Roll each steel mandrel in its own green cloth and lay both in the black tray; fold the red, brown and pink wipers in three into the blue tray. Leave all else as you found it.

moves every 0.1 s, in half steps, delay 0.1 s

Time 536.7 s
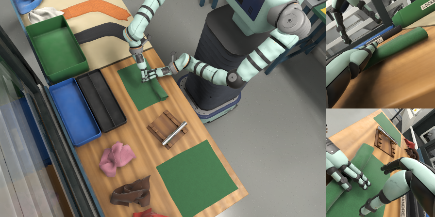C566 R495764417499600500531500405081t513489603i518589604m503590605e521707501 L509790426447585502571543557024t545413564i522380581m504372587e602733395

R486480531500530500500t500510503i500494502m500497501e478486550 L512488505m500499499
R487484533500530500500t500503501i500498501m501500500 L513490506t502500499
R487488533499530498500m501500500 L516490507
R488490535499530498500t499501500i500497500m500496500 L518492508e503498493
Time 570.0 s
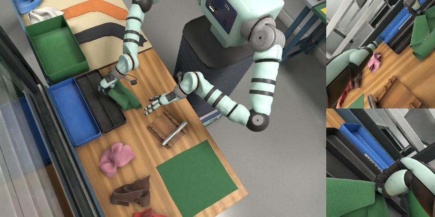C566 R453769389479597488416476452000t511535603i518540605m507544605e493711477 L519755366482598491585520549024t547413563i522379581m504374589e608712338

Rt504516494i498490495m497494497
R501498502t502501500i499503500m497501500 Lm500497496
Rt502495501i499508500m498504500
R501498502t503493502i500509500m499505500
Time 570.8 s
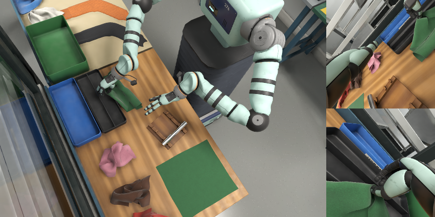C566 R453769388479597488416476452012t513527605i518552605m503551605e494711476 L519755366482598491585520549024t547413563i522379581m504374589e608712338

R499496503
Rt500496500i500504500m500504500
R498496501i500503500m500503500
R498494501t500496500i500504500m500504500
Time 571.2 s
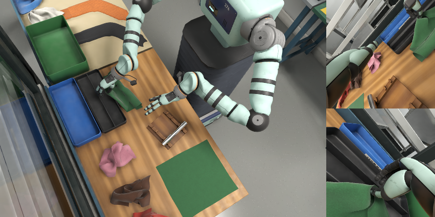C566 R453769388479597488416476452018t513524605i518555605m503555605e494711476 L519755366482598491585520549024t547413563i522379581m504374589e608712338

R498494501t500496500i500503500m500504500
R499492503t500496500i500504500m500504500
R502490503t500495500i500504500m500504500
R503486505501498497500i500504500m500503500
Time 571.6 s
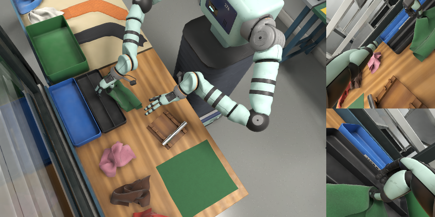C566 R452768388479597488416476452027t513520605i518559605m503559605e494710476 L519755366482598491585520549024t547413563i522379581m504374589e608712338

R509480507503496493500t500495500i500505500m500504500
R515474510505496492500
R517474513505496492500t500495500i500505500m500505500
R520480514507494491500i500503500
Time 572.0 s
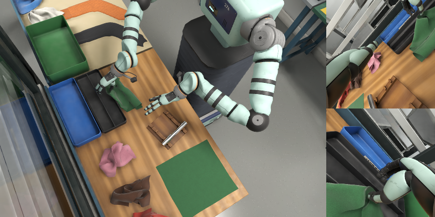C566 R454765389484598490416481449037t512515605i518564605m503564605e492709478 L519755366482598491585520549024t547413563i522379581m504374589e608712338

R521486516506494490500t500496500i500503500m500504500
R526492517506494490500t500497500i500503500m500503500
R532498523507496489500i500502500
R538500524509494488500t500498500i500502500 Lm500501500
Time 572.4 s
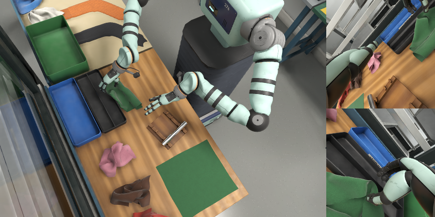C566 R460763392491599494417489445045t512511605i518568605m503569605e489707481 L519755366482598491585520549024t547413563i522379581m504374589e608712338

R539500526509494488500i500501500e491494517
R539502526507494491500e491496517 Lm500497496
R535504523504494495500
R527510519502496496500
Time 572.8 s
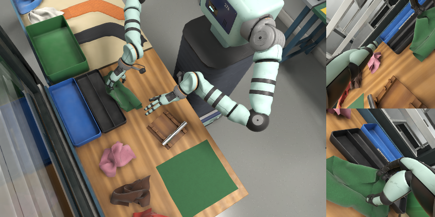C566 R468764398498600499419498441047t512509605i518569605m503569605e488707486 L519755366482598491585520549023t547413563i522379581m504375591e608712338

R521518516
R514522512
R510518508500498500500
R508512505
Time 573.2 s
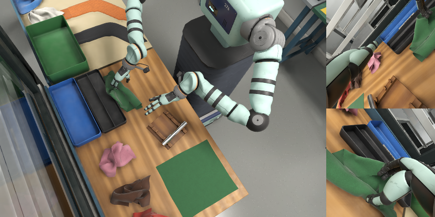C566 R472768400499600500420499440047t512509605i518569605m503569605e488710488 L519755366482598491585520549024t547413563i522379581m504374589e608712338

R505504504
hold
hold
R499500503t500501500i500499500
R499502503499498498500t500502500i500498500m500498500
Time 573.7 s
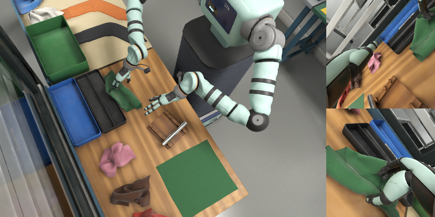C566 R473769401499600500421499439047t512509605i518569605m503569605e488711489 L519755366482598491585520549024t547413563i522379581m504374589e608712338

R500506504t501507500i500496500
R499510505500498500500t500502500i500498500
R499514505t500506500i500496500m500498500
R499516503500498500500t501512498i500491499m500495499
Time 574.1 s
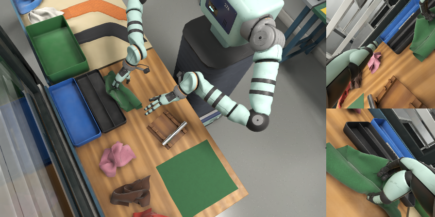C566 R472772401500600500421500438041t513513605i518566605m503567605e488711489 L519755366482598491585520549024t547413563i522379581m504374589e608712338

R501516502t500501500i500499500m500499500
R502516503t500496500m500499500
R502514503
R501512502t500497500
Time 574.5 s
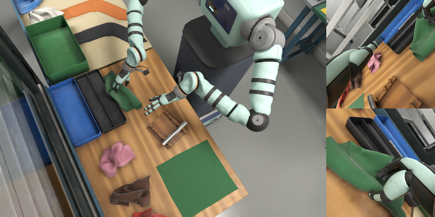C566 R472776401500600500422500437035t513517604i518563605m503565605e490713489 L519755366482598491585520549024t547413563i522379581m504374589e608712338

R501508502
R501506502
Lm500501500
hold
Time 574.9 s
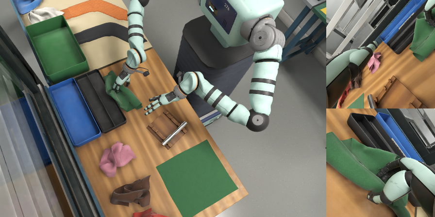C566 R472778401500600500422500437038t513514604i518565605m503565605e490715489 L519755366482598491585520549024t547413563i522379581m504374589e608712338

Lm500497496
hold
hold
R501498502
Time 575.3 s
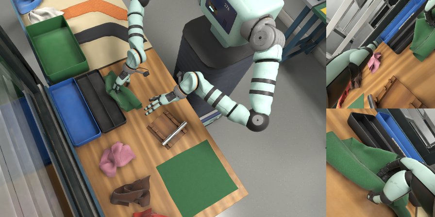C566 R472779401500600500422500437038t513514604i518565605m503565605e490715489 L519755366482598491585520549024t547413563i522379581m504375590e608712338

R501500502
R502502503
R502502503
R501502502
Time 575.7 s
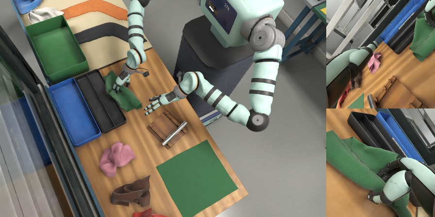C566 R472779401500600500422500437038t513514604i518565605m503565605e491715489 L519755366482598491585520549024t547413563i522379581m504374589e608712338

R501502502
R501502502
hold
hold
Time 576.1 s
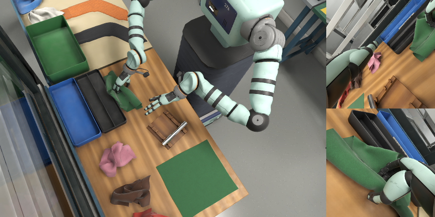C566 R472780401500600500422500437038t513514604i518565605m503564605e491715488 L519755366482598491585520549024t547413563i522379581m504374589e608712338

R501500502t500503500i500497500m500498500
Rt500504500i500498500m500499500
Rt501512498i500493499m500497499
R502500503t500502500i500498500m500499500
Rt500509499i500493499m500496500
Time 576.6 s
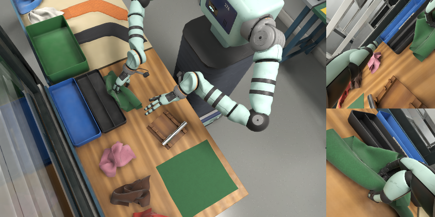C566 R472780401500600500422500437031t513519604i518562605m503563605e491716488 L519755366482598491585520549024t547413563i522379581m504374589e607712338

Rt501513497i500490498m500494499
Rt501515496i500489498m500494499
Rt501516495i499488497m500493499
Rt502517495i499487497
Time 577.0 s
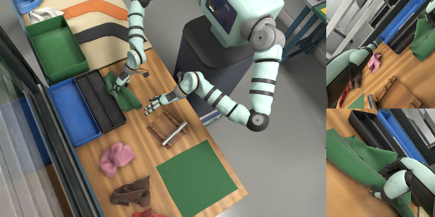C566 R472780401500600500422500437021t513525603i518558604m503559604e491716488 L519755366482598491585520549024t547413563i522379581m504374589e607712338

Rt502519493i499485496m500492498
Rt502520493m501492498 Lm500501500
Rt502521492i500485495
Rm500492498 Lm500497496
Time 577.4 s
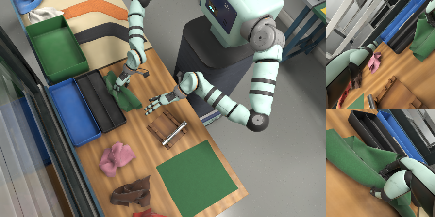C566 R472780401500600500422500437020t513525604i517556605m503558605e491716488 L519755366482598491585520549024t547413563i522379581m504374590e607712338

Rm500492498
Rt502521492
Ri499486496m500494498
Rm500494498
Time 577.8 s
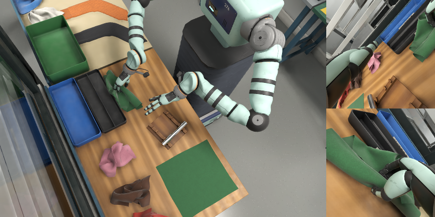C566 R472780401500600500422500437014t513528603i518554604m504555604e491716488 L519755366482598491585520549024t547413563i522379581m504374590e607712338

Rt503519493
hold
Rm500493498
Rt503520492i499485495
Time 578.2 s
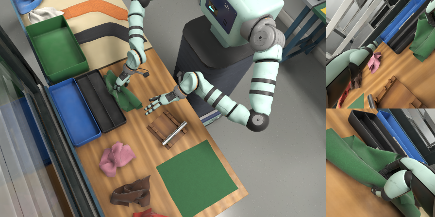C566 R472780401500600500422500437014t512528603i518554604m503555604e491716488 L519755366482598491585520549024t547413563i522379581m504374589e608712338

R501496502
R501494502
R502490503
R502486503
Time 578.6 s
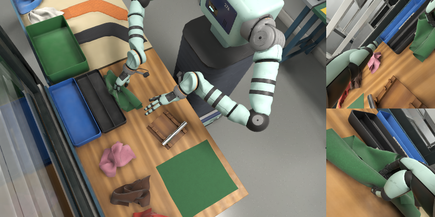C566 R472780401500600500422500437013t512528603i518554605m503554604e491716488 L519755366482598491585520549024t547413563i522379581m504374589e608712338

R502482503
R502482503m501493498
R501482502
R501478502e493486497
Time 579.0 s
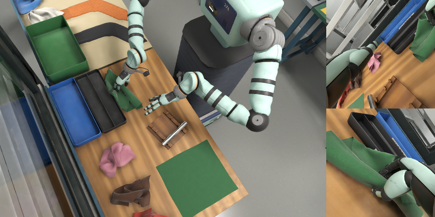C566 R473778402500600500422500437013t513528603i518554605m503554604e490715489 L519755366482598491585520549024t547413563i522379581m504374589e608712338

R501478502
R504482502i499485495m500493497
R504486502
R501486502
